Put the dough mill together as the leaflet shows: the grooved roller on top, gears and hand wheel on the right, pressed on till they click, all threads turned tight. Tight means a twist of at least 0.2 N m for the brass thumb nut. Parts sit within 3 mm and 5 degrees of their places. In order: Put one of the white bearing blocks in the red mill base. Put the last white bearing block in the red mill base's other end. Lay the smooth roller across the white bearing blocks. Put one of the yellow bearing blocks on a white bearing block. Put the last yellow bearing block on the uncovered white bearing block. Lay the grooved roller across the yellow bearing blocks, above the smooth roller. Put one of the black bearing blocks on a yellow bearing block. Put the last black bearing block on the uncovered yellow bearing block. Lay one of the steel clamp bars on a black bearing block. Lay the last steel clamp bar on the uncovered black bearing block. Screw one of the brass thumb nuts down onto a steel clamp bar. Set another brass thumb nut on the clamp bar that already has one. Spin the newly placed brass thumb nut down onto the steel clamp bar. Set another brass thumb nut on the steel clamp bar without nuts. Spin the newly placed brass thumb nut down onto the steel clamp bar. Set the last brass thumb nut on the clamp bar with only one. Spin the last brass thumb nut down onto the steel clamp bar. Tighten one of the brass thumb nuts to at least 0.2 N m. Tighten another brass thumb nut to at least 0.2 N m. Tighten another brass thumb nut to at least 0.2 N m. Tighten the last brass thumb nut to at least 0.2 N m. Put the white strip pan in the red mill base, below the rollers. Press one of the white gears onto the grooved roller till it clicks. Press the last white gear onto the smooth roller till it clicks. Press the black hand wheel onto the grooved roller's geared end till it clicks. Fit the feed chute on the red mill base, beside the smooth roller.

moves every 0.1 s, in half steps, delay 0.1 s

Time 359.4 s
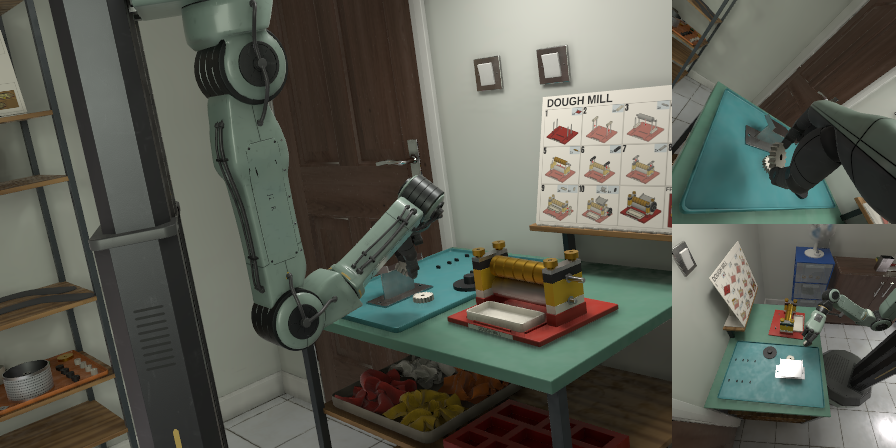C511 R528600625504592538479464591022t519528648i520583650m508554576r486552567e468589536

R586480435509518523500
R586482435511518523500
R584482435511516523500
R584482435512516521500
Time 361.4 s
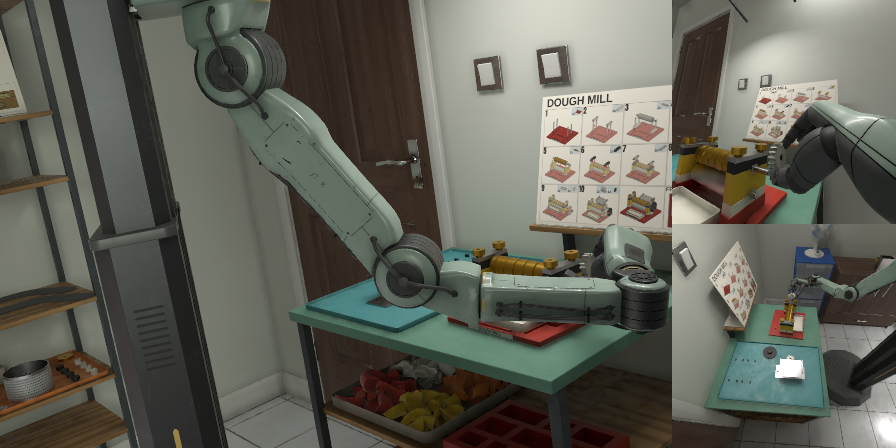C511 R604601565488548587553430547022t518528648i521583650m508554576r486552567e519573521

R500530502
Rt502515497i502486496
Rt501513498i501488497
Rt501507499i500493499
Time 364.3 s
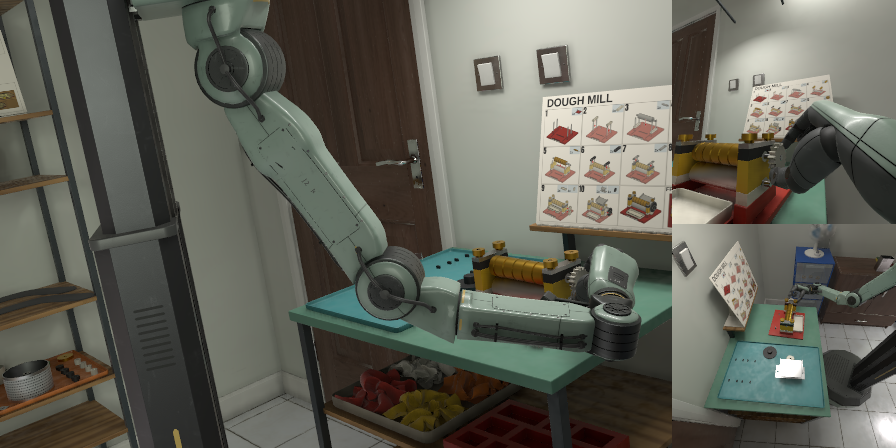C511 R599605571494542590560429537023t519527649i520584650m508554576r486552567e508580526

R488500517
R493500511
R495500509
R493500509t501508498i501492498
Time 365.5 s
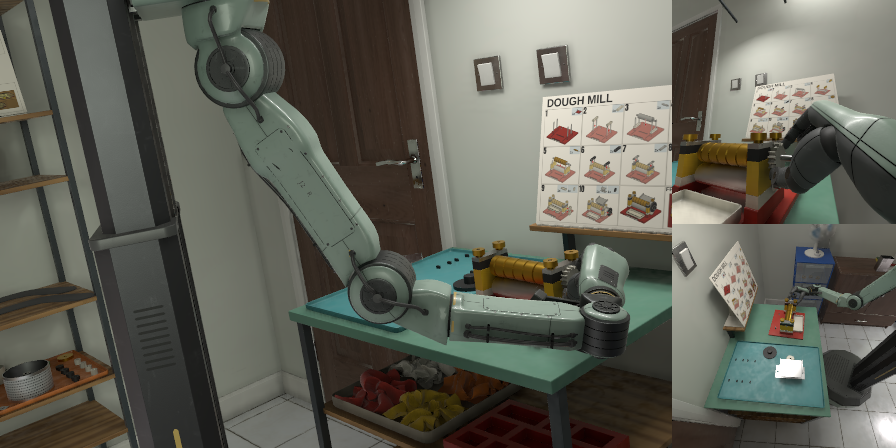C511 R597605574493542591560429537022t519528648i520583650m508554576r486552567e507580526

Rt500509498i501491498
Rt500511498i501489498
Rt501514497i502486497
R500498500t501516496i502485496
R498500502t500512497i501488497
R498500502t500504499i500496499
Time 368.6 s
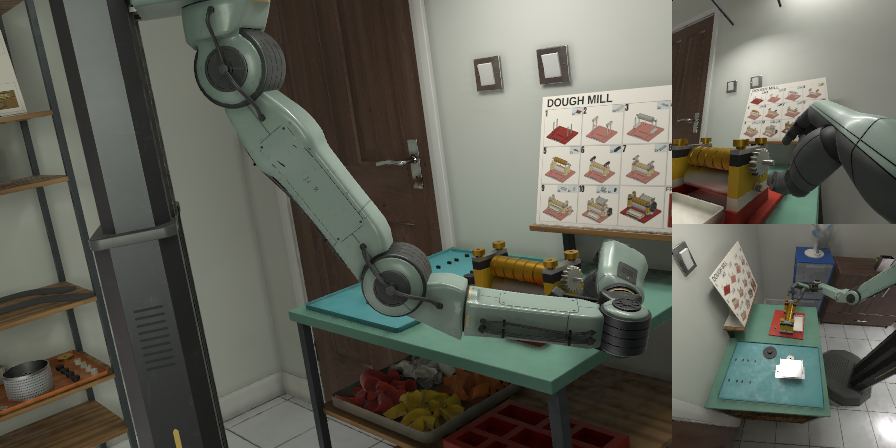C511 R602603566494542591560429537034t519520648i520593650m508552589r486549579e512577523

R500472500e500474500
R500458500e500462500
R498456500e500458500
R500462500e502456500
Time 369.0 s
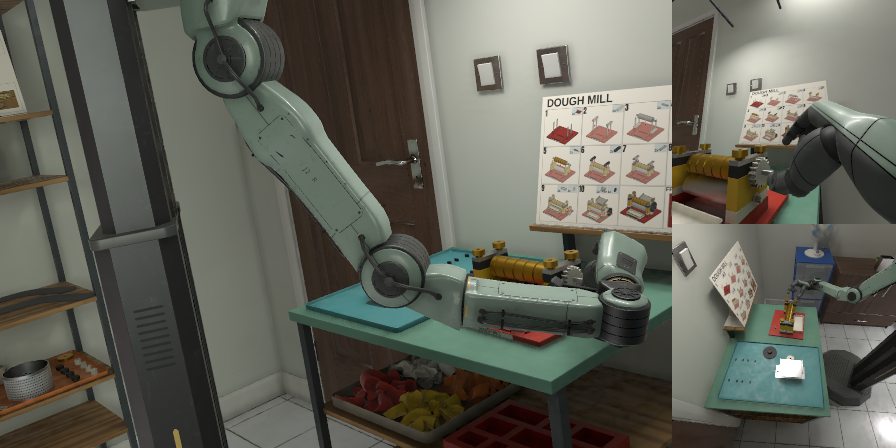C511 R602597566494542591560429537034t519520648i520593650m508552589r486549579e512572523

R500474500e502468500
hold
hold
hold
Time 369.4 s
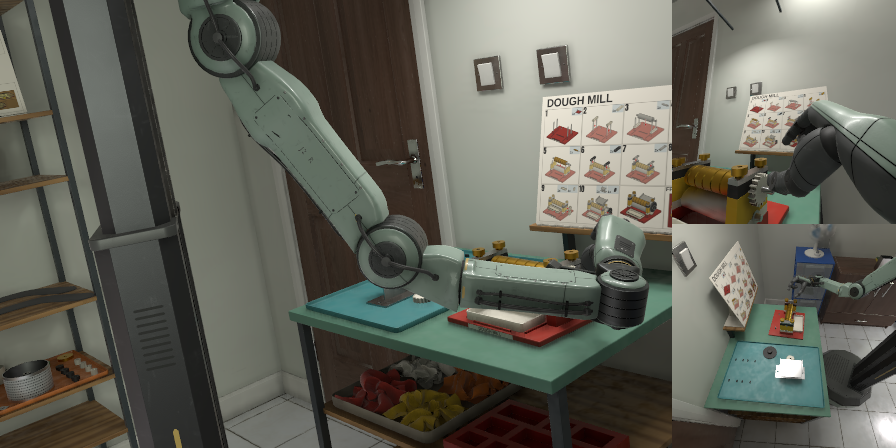C511 R602592566494542590560429537034t519520648i520593650m508552589r486549579e512566523

hold
hold
R495478508496496500500i500499500
R488458517492492497500t500505500i500495499m500500499r500500499
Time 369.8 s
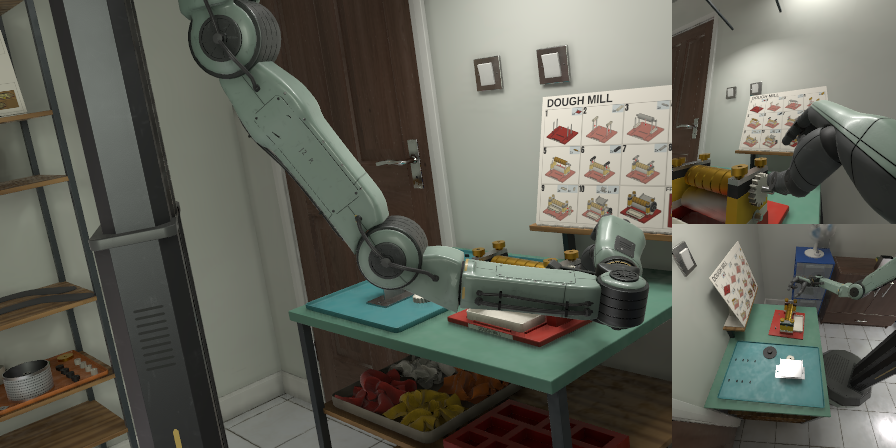C511 R602590567493543590560430539034t519520648i520593650m508552589r486549579e512567523

R472458539483480492500t500501500i500499500m500500501r500500501
R455470563471468487500t500504500i500496500m499500500r501500500
R447480577468462480500t500499500i500501500m500500501r500500501
R443488578468462476500
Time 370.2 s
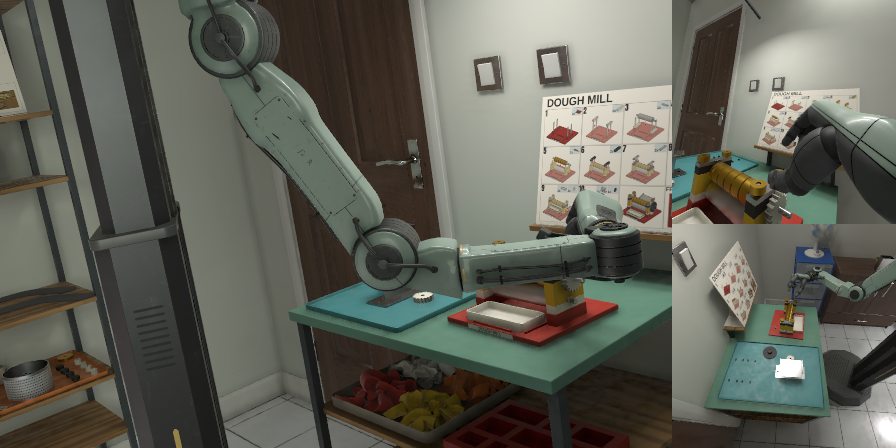C511 R593584579481560577542434562029t519523648i520589650m508552589r487549580e511568528

R441492578471460475500
R439494580473460473500
R439492580475460469500
R439494580479460468500
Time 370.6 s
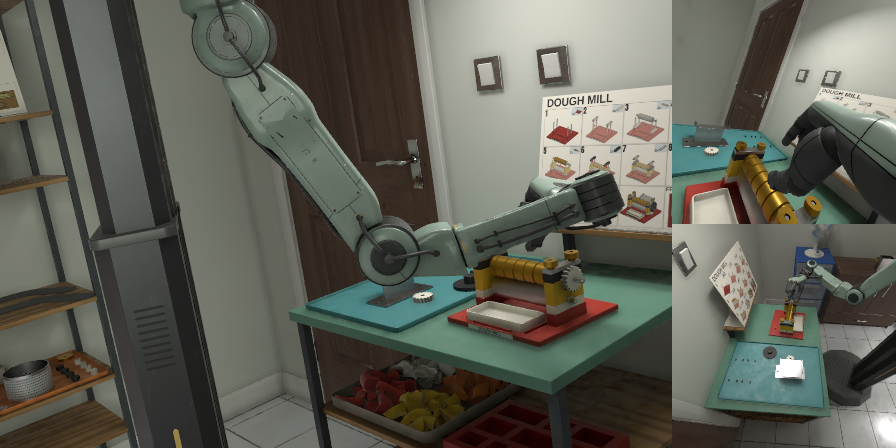C511 R581583593476578558512443581031t519521648i520591650m508552590r486549580e511568534

R439494580482460464500
R437494579486460462500
R435494577490460463500
R433496577492460463500
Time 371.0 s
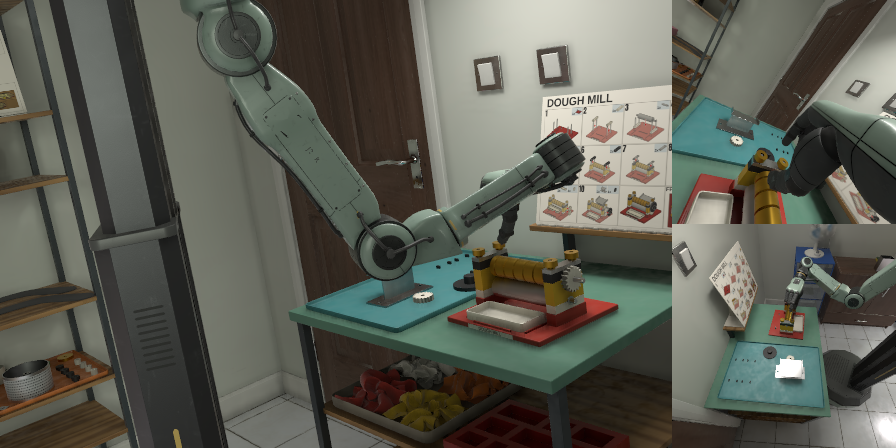C511 R567582609485590541472457586031t519521648i520591650m508552590r486549580e509568543

R435496575496462461500
R435498575500462462500
R434498573504460462500
R434498571508460461500
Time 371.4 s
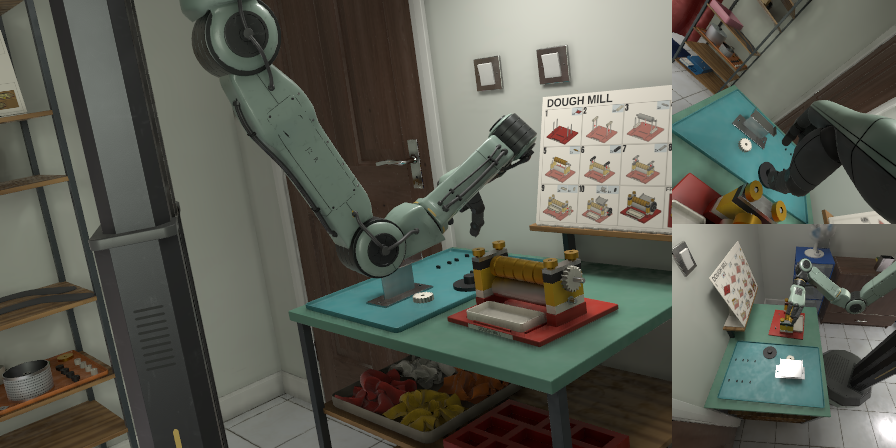C511 R552582628504593537434475571031t519521648i520591650m508552590r486549580e503569554

R436504571512462461500
R438512570514462465500
R440532566516464468500
R447554561519466472500
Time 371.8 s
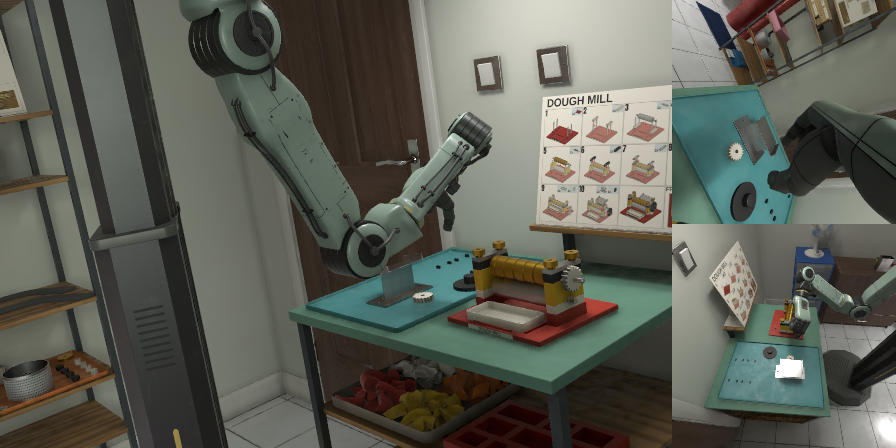C511 R538585644517586548412491546031t519521648i520591650m508552590r486549580e496571558

R459578544516474480500
R475594527511484487500
R489600513507492493500
R496594504
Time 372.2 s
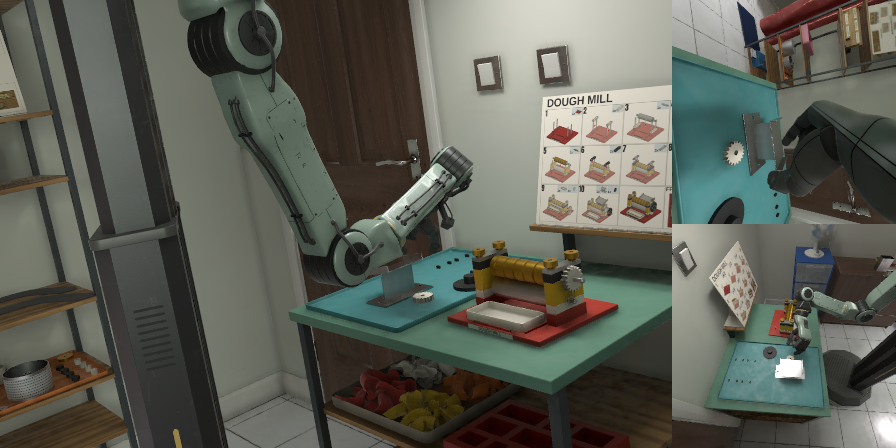C511 R532604652519579558405499533031t519521648i520591650m508552590r486549580e489573556

R500576498
R500554498
R500528498
R500510498
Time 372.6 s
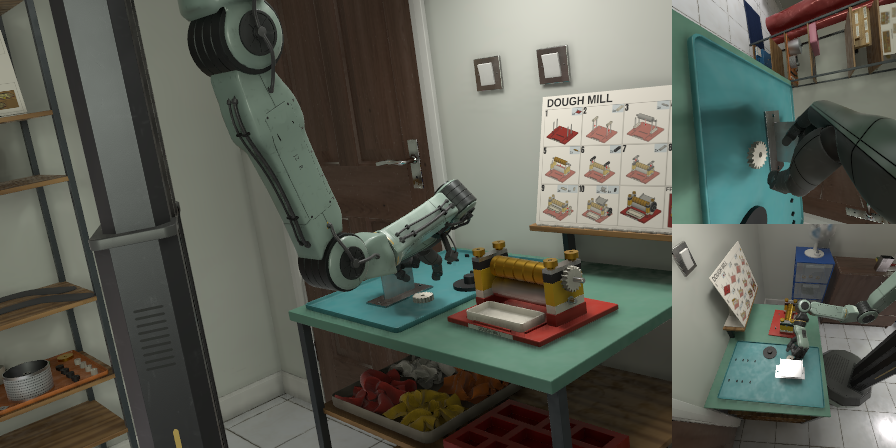C511 R532616652519579559405499533031t519521648i520591650m508552590r486549580e488574555

hold
hold
hold
R502518498
R502538498
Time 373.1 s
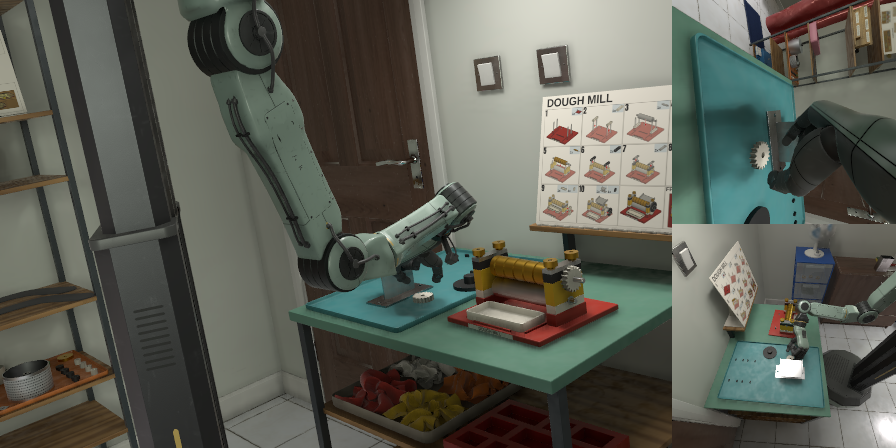C511 R532616651519579558406499533031t519521648i520591650m508552590r486549580e487574555

R502544498
R502538498t500501500i499499500
R498522500i500499500
Rt500507500i500494500m500500498r500500498
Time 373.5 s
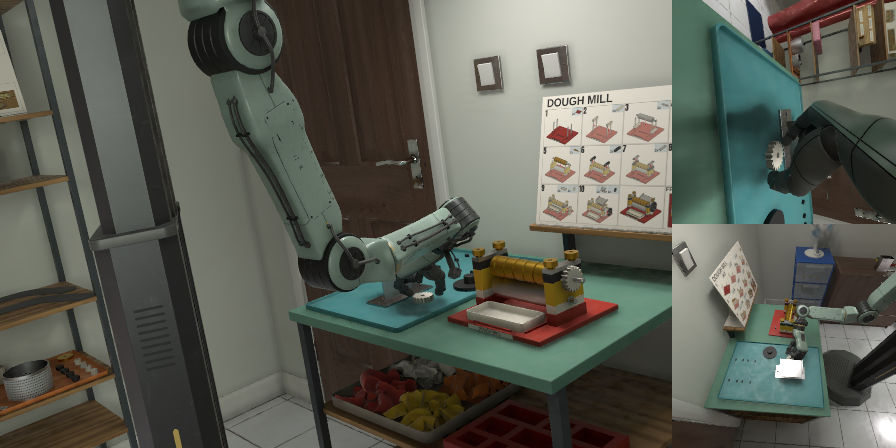C511 R532626651519579558406498533031t519522648i519591650m508552590r486549580e488574555

R496500502t500502500i500498500m499500500r500500499
Rt500504500i500496500m500500499
R500500500t500498500i500501500m500500501r500500501
Rt500500501i500499500
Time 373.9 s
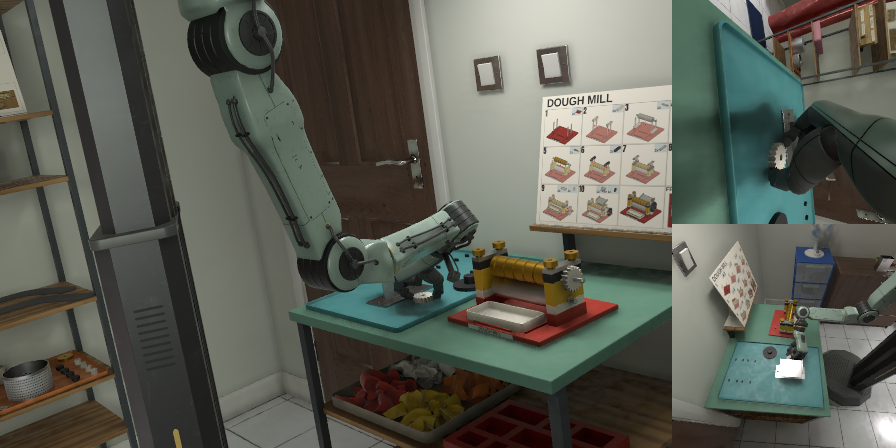C511 R532626651519579558406499533026t519525649i520587650m508552589r486549580e487574554

Rt500503500i500496500
Rt500505500i500496500
Rt500505500i500496500
Rt500506499i500495499m500500499r500500499
Rt501512497i501488497m500500497r500500496
Rt501518496i502483496m500500496
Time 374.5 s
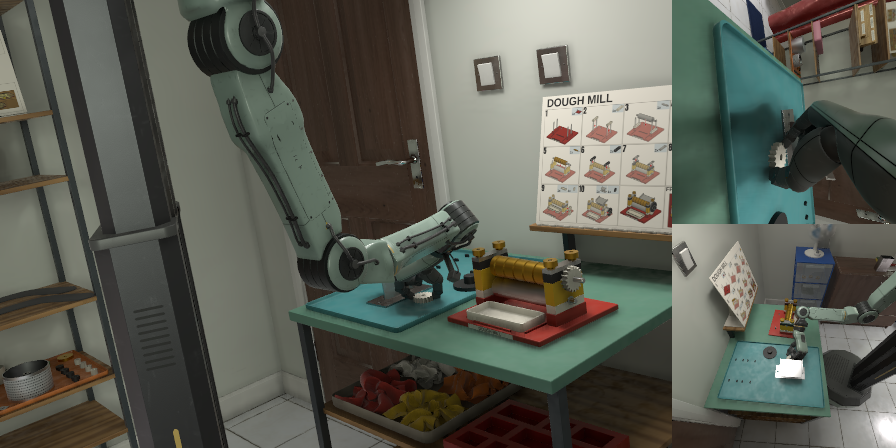C511 R532626651519579558406499533023t519527649i520586650m508552589r486549580e487574554

Rm500500496r500500496
Rt501518496i502483496m500500496r500500497
Rm500500496r500500497
Rm500500496r500501497
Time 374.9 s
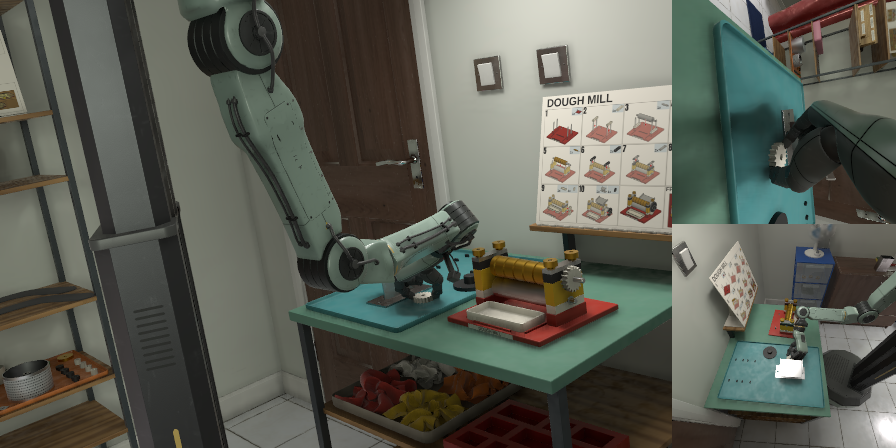C511 R532626651519579558406499533021t519529649i520585650m508552583r486549574e487574554

R500496500
R500476500m500500496r500501497
R500452500
R500426500m500501497r500501497
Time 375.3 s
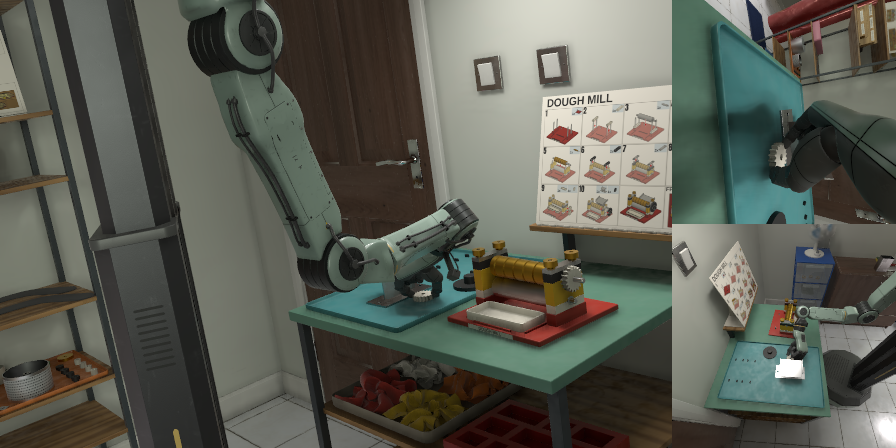C511 R532624651519579558406499533021t519529649i520585650m508552579r486550571e487574554

R500406498500502502500
R505396494498504502500
R511394489494508503500m500501499r500501499
R520400480489516509500
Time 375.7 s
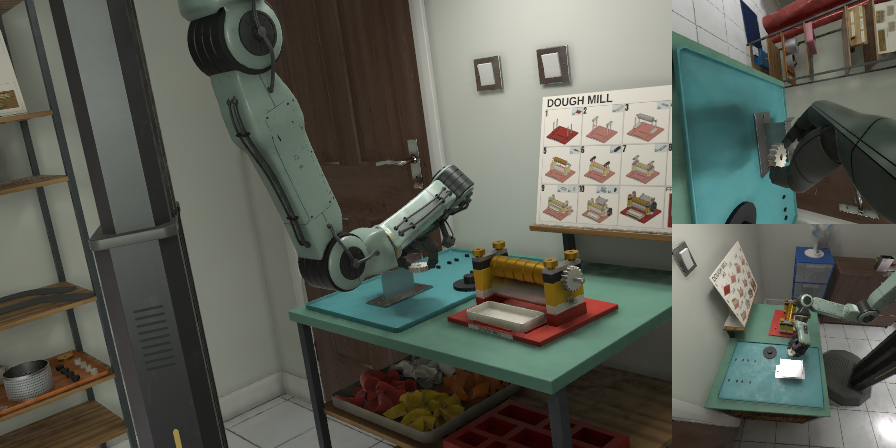C511 R532602650520580557406499535021t519529649i520585650m508553577r486551568e489573556

R532408467484526514500
R544428453479536522500
R555448442475544525500
R559470436477548530500
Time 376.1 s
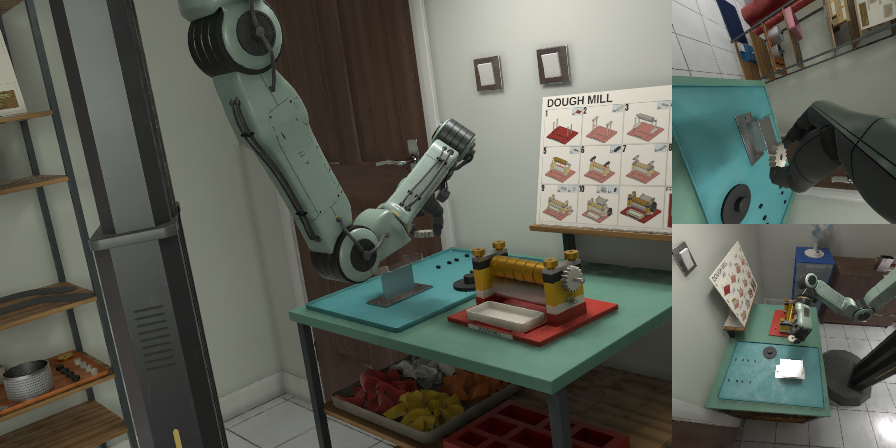C511 R540584641521589541417493556022t519529649i520585650m508554576r486552568e496571558

R560488434478548532500
R562498434482548534500
R562502434484548534500
R562504434488546535500
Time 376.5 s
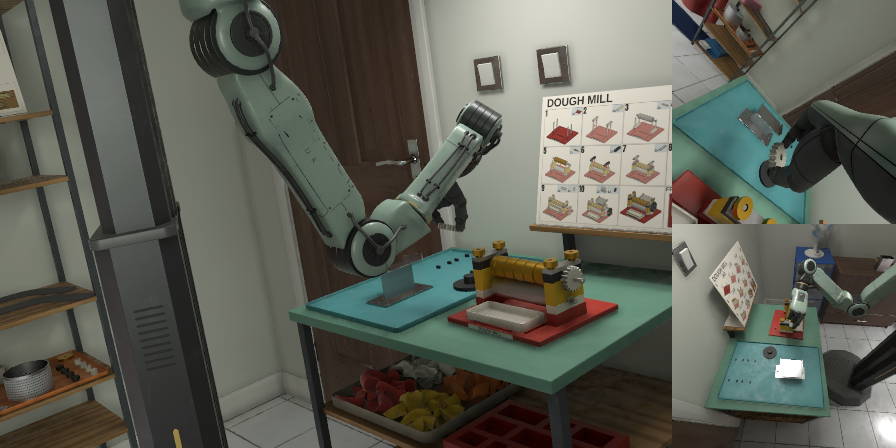C511 R551582628511597523441487580022t519529649i520585650m508554576r486552568e501570555

R562502432492546535500
R562504430496548536500
R560504428500548536500
R560504428502546534500
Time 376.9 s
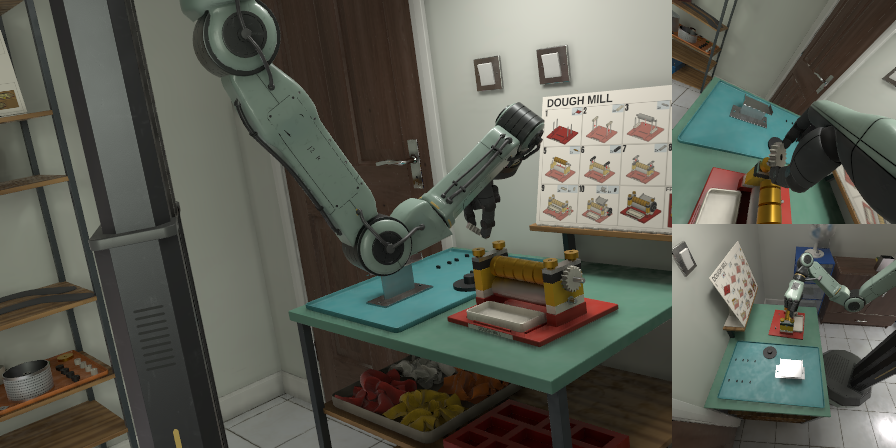C511 R564583613490598517478481596022t519529649i520585650m508554576r486552568e508568549

R560504428506546535500
R560506428510548533500
R559506426515548532500
R557506424517546530500
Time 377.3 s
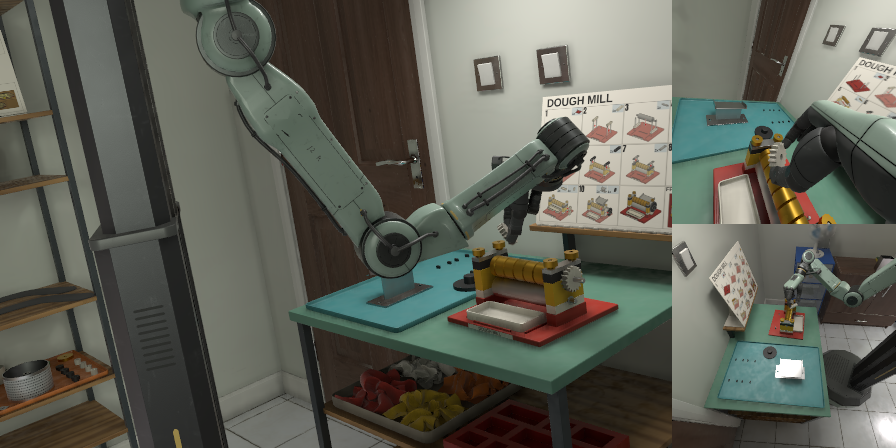C511 R578583595470590532524475594022t519529649i520585650m508554576r486552568e512567538

R555508424519546528500
R555510426523548527500
R555514426525548525500
R553526425528548521500
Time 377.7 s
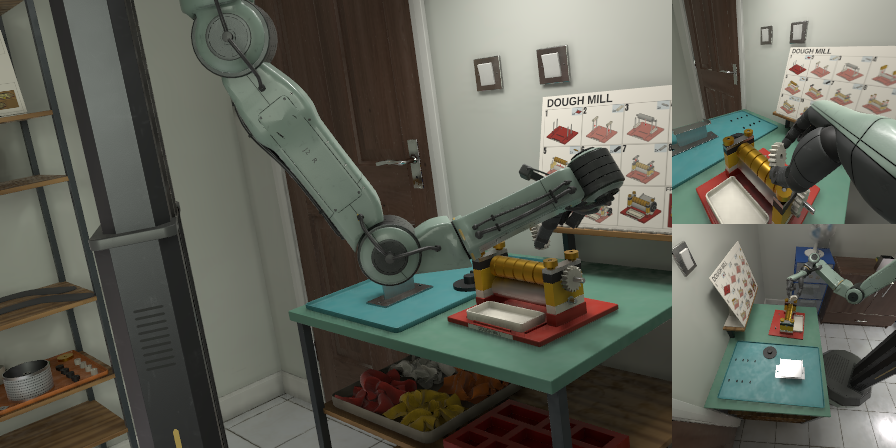C511 R589584581466577554557471577022t519529649i520585650m508554576r486552568e511568532

R548544429528546517500
R538570444525538513500
R527592461517528508500
R514602479510516503500
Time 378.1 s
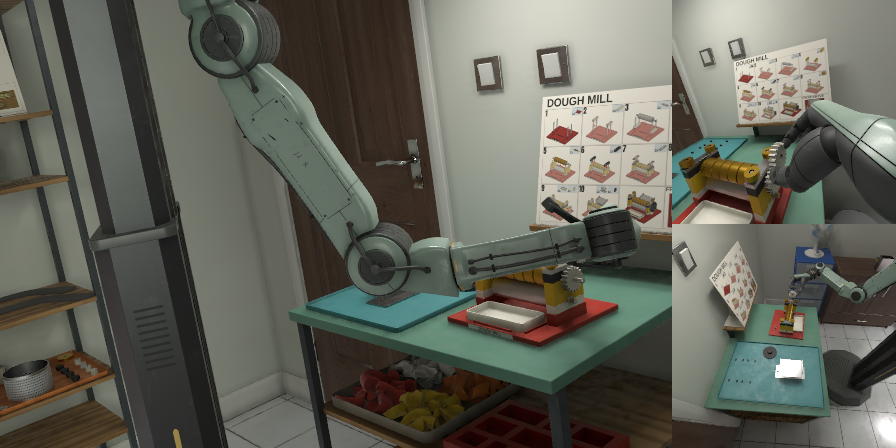C511 R601595566479557579584468545022t519529649i520585650m508554576r486552568e507569525

R507600493502508500500
R502580500
R500554502
R498528502
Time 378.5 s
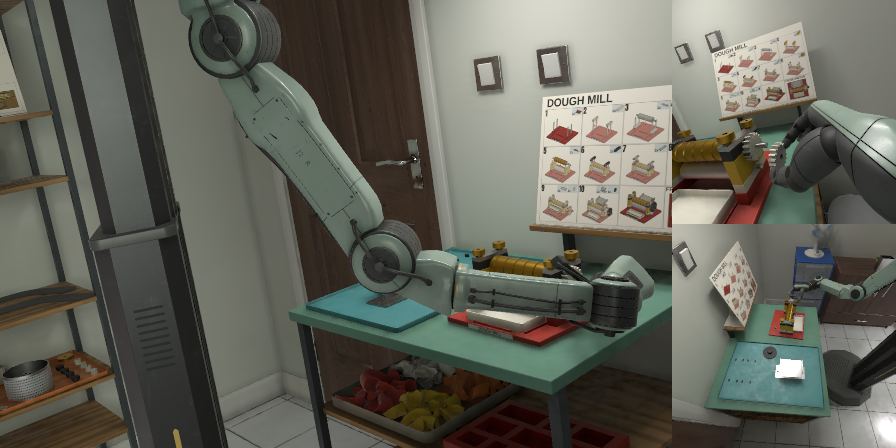C511 R603614565483554582586468539022t519529649i520585650m508554576r486552568e511567523

hold
R500500500
hold
hold
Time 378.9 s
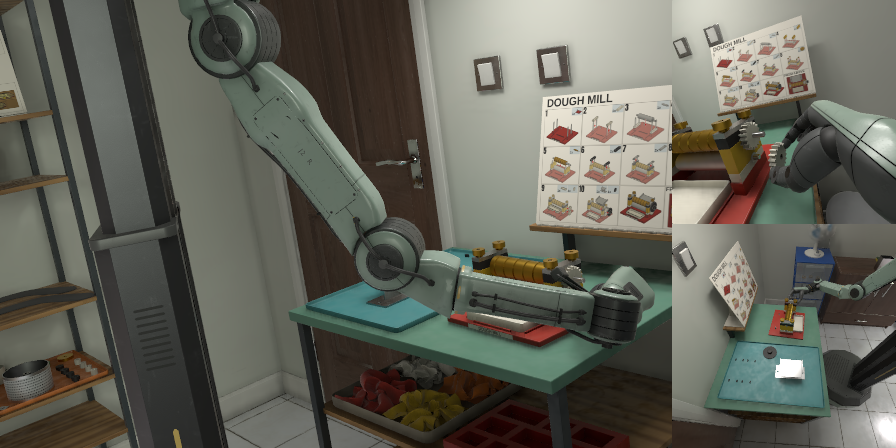C511 R603616565483555582586468540022t519529649i520585650m508554576r486552568e511567523

hold
hold
R491500513502500498500
R481500526504500496500
R479502530505500494500
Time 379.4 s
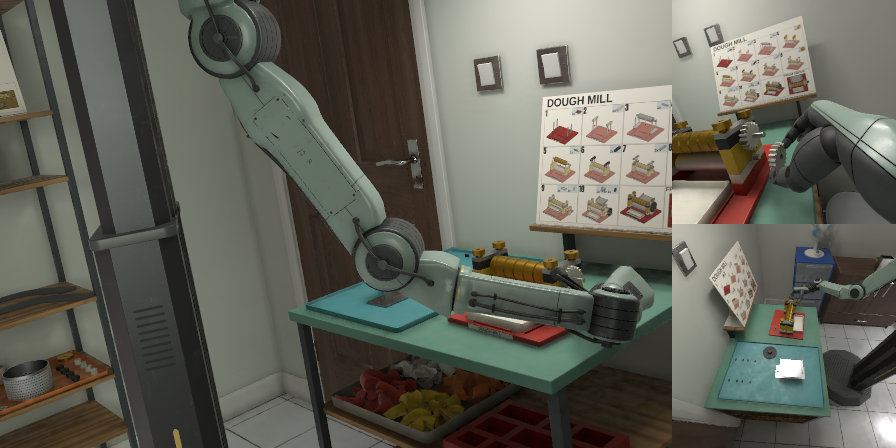C511 R602616566483555582586467539022t519529649i520585650m508554576r486552568e510567524

R481500526
R486500521502498498500
R492498513
R499498506502500500500
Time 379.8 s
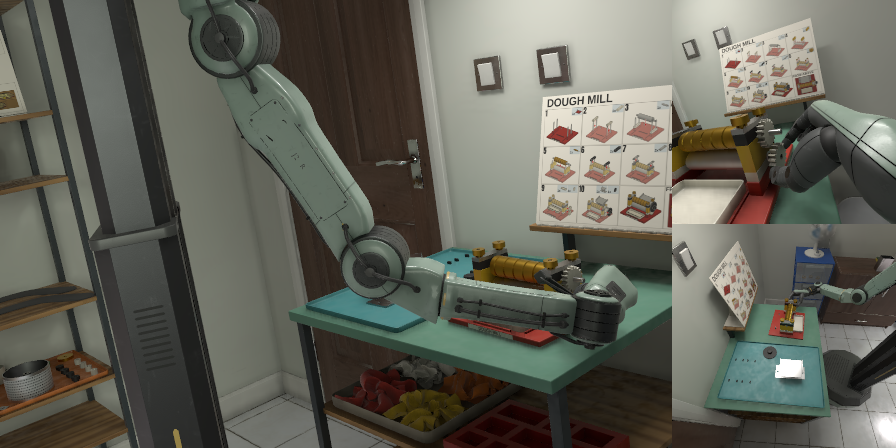C511 R598616572484553583585464539022t519529649i520585650m508554576r486552568e505570527

R503498506
R505498507
R506498505
R504498504498494498500
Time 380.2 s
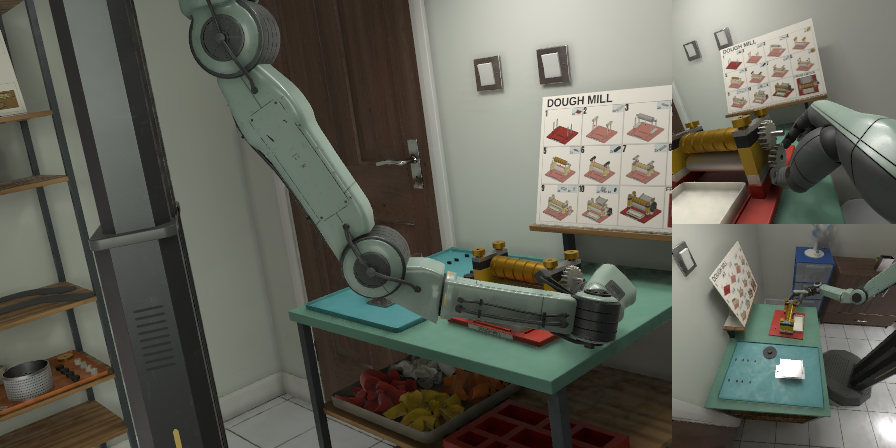C511 R598616573484553583585464539022t518528649i520584649m508554576r486552568e506570527

R502498504496488498500
R502498504494486497500
R500500502494486497500
R498498502
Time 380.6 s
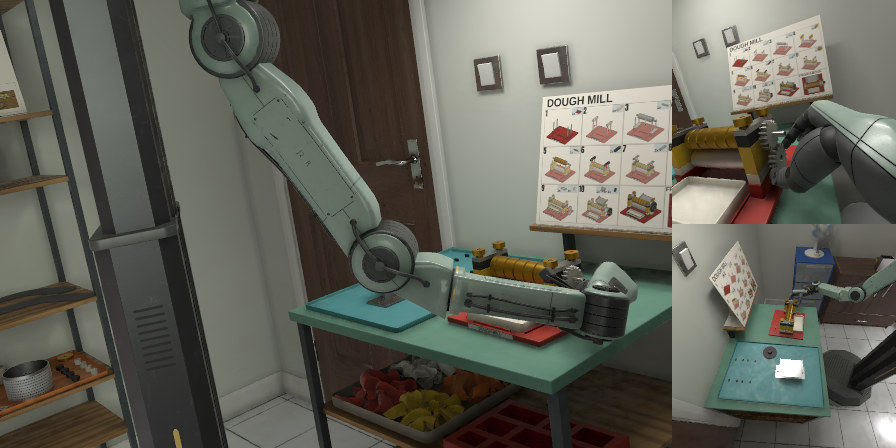C511 R598616573479555581581464546022t518528649i520584649m508554576r486552568e510568526

hold
hold
hold
R498500504
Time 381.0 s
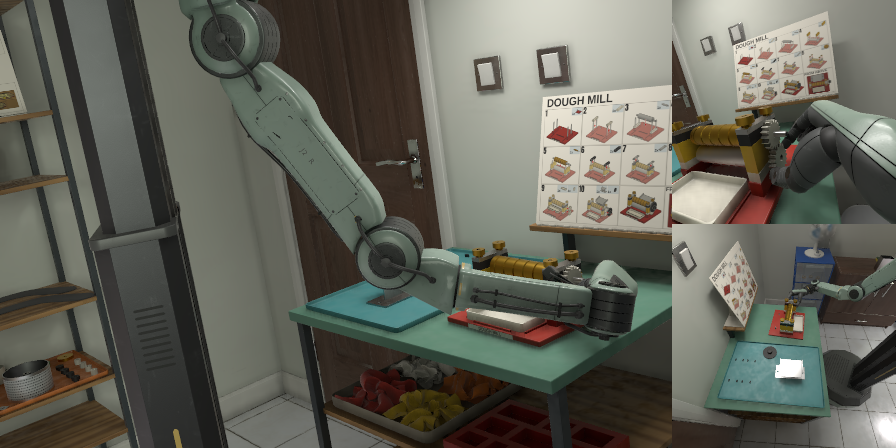C511 R598616573477556579579464549022t518528649i520584649m508554576r486552568e512567526

R495500508
R493500507
R495500508
R495500508
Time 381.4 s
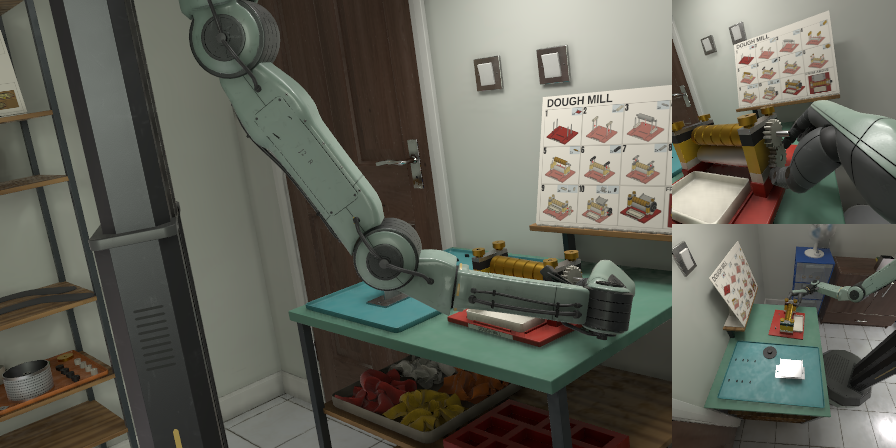C511 R597616574477556579579464549022t518528649i520584649m508554576r486552568e510568527

R495500508500498500500t503519496
R495500508
R495500506
R498500500
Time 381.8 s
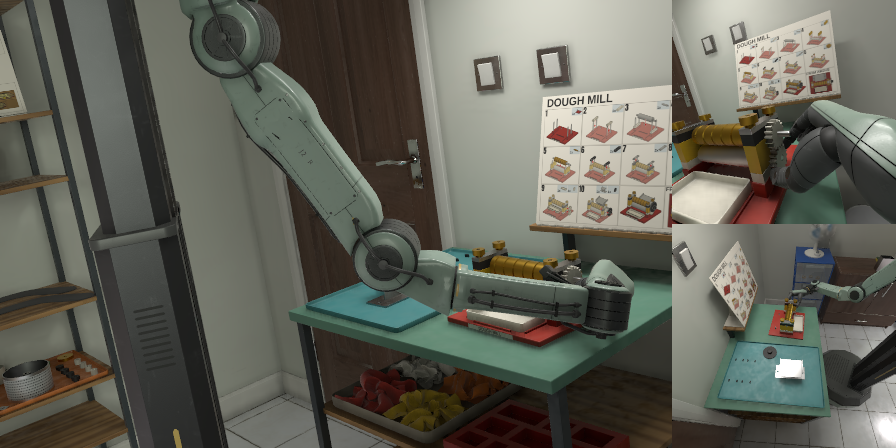C511 R597616575477557579579464549022t518528648i520584649m508554576r486552568e510568527

R503500494
R505500491
R507500491
R505498492
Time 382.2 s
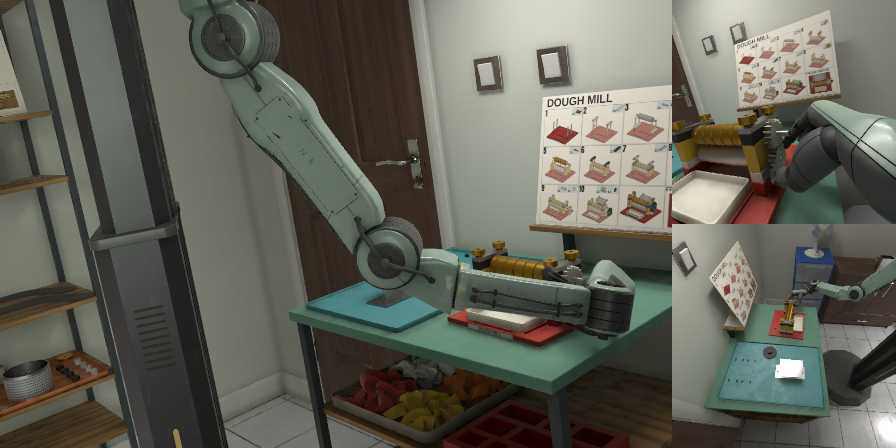C511 R597616574476556579579464550022t520528649i520584649m508554576r486552568e512567526

hold
hold
R500498500
R498498504t501514497i502488497
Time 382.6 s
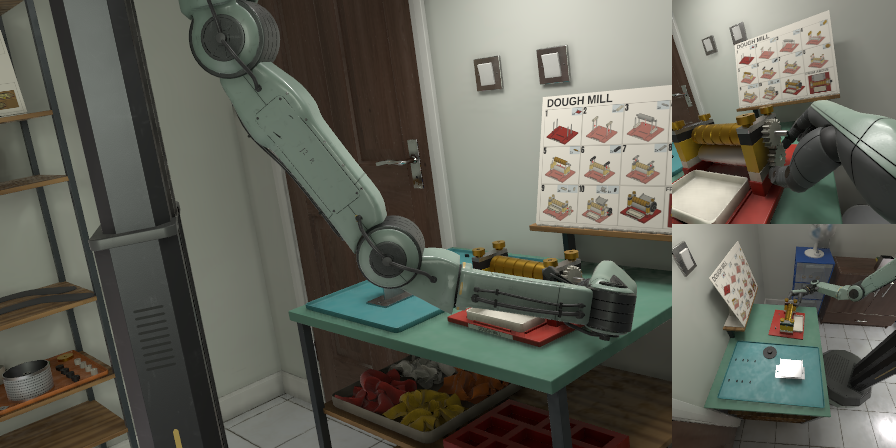C511 R597616574476556579579464550022t520528649i520584650m508554576r486552568e512567526

Rt500505499i500496499
Rt501500500i500501500
Rt501499500
Rt501499500
Ri500501500
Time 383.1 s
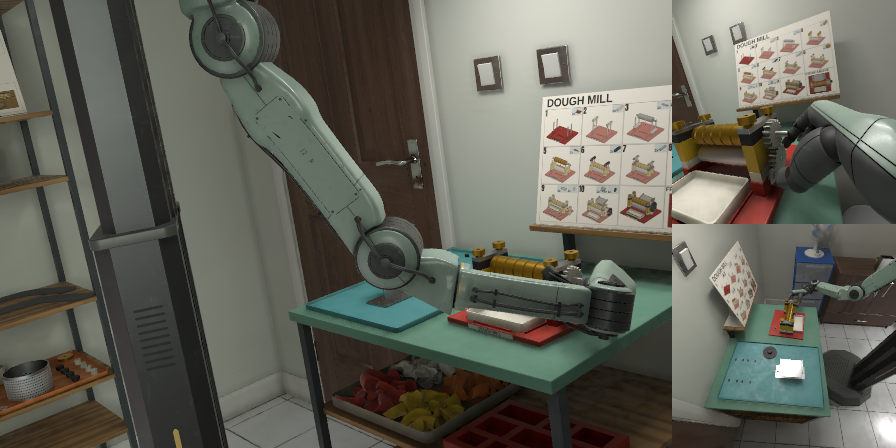C511 R597616574476556579579464550025t519526649i520586650m508554576r486552568e511567526

Rt500497500i500503500
Rt500492500i500507500m500499504r500499503
Rm500499507r500499506
Rt500496500i500503500m500500507r500499506
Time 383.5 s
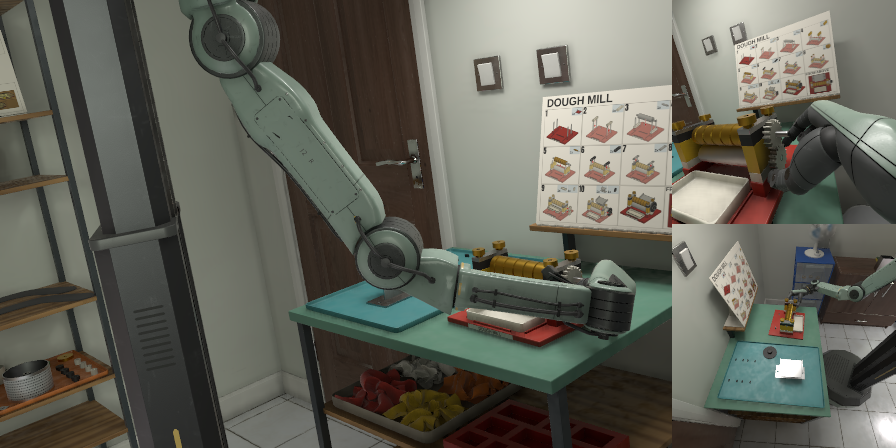C511 R597616574476556579579464550032t519521649i519591650m508553578r486551569e511567526

Rm500500507r500499507
Rm500500506r500499506
Rm500499505r500498505
hold
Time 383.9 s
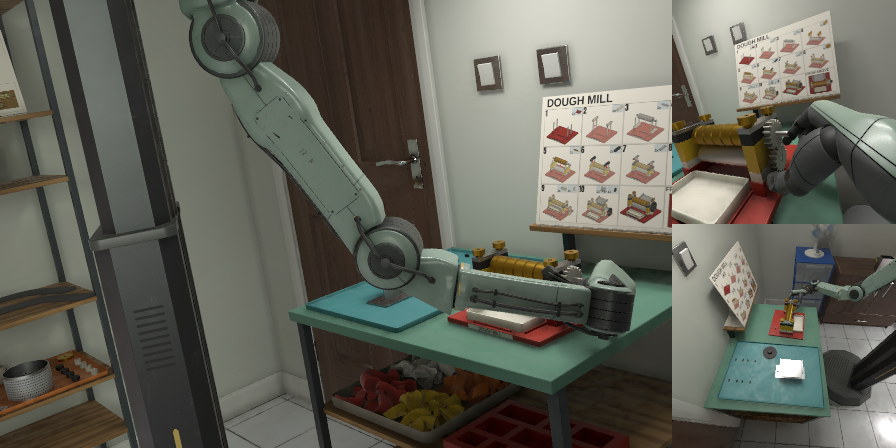C511 R597616574476556579579464550035t519519649i519593650m508553587r486549578e511567526

Rm500500502
R502500496t500502500i500499500
R512494481t500505500i500496500
R524482464t500505500
R526452465t500505500i500496500
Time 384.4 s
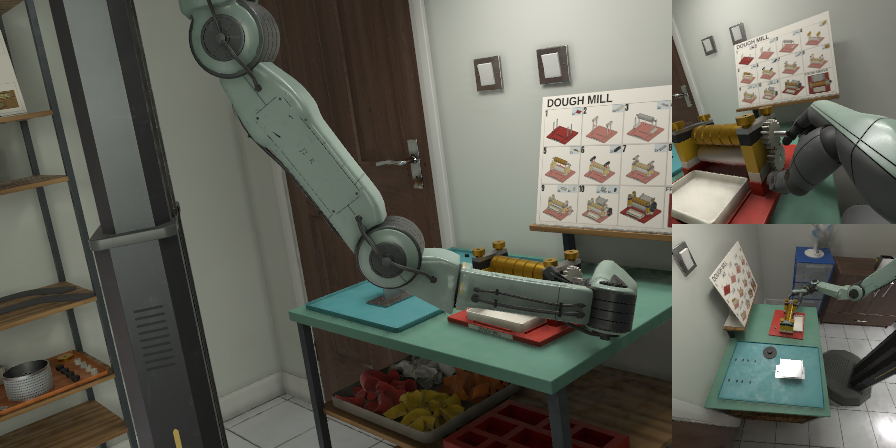C511 R599615571476556579579464550031t520522649i520591650m508553590r486548580e514565525

R517424474t500500499i500500501
R504414496496500498500t500504499i500495500m500500499r500500499
R492420515492500495500t500501500i500499500m500499500r500501500
R487430529491500495500i500497499m499500500
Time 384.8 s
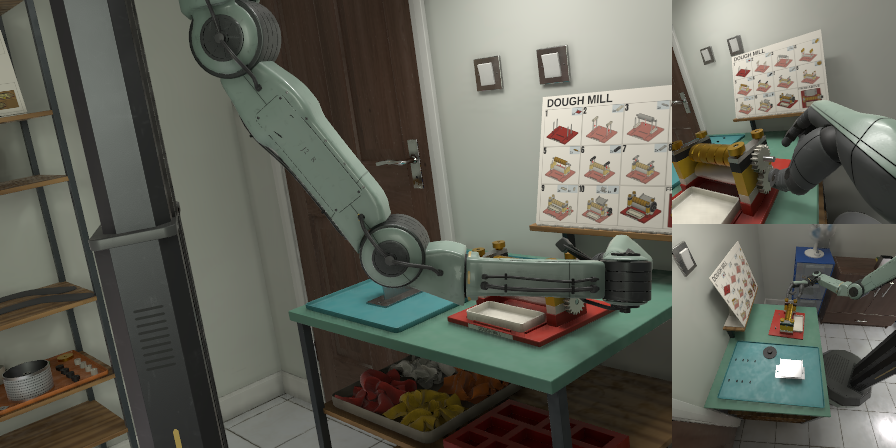C511 R602600568477559578578464550025t520526648i520587650m508553589r486548579e510567525

R483442544485498492500t500506499i501492498m500500498r500500499
R477452558479498490500t500501500i500499500m500501500r500499500
R470462573473498485500t500504500i500497500m500500499r500500499
R462476590468498482500t500497501i499503501m500500502r500500501
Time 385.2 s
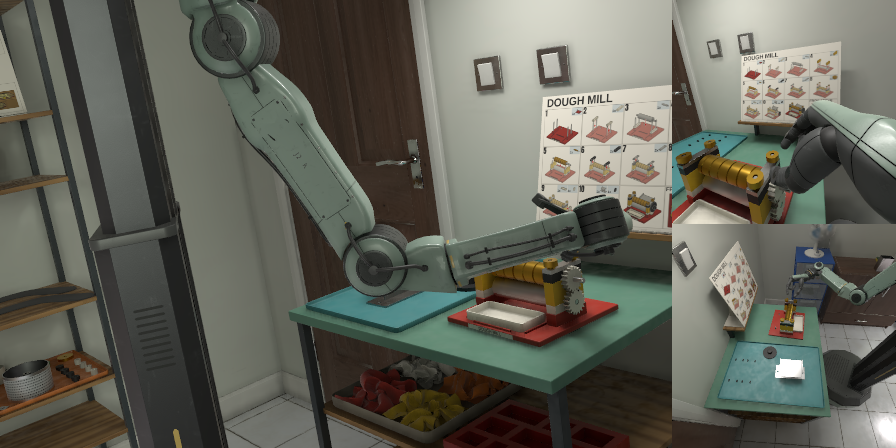C511 R598588577481571568576466556020t520529648i520584649m508553588r486548579e503571531

R456486602464498480500
R456492604462498478500
R459494600464496478500i500501500
R459496594466496478500
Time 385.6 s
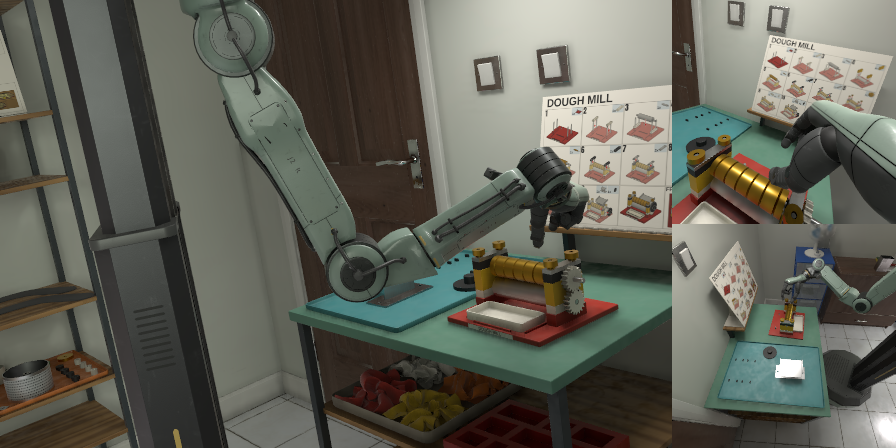C511 R589586598493589545570472566023t520527649i520586650m508552590r486548580e495574540

R462496590468498478500
R462498588470498479500
R462498586470498479500
R462500586470498479500
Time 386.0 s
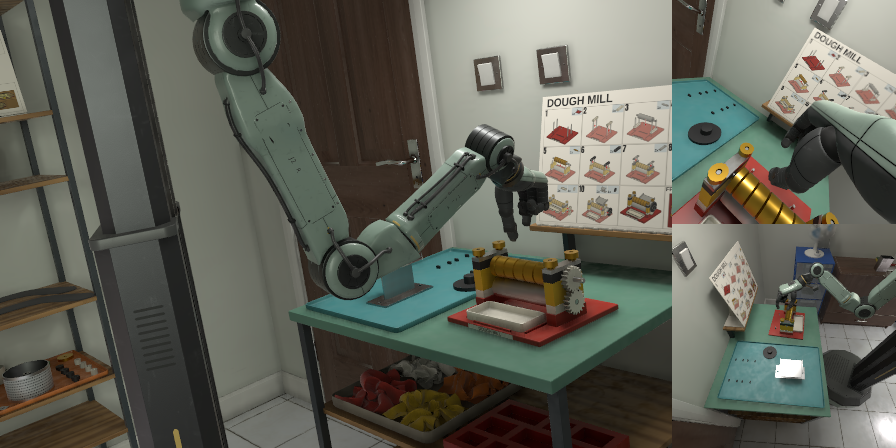C511 R581586617508597522564479573024t520526649i520586650m508552590r486548580e491574548

R462500586470498479500
R462500586470498479500
R462500588470498477500
R462500590468498476500
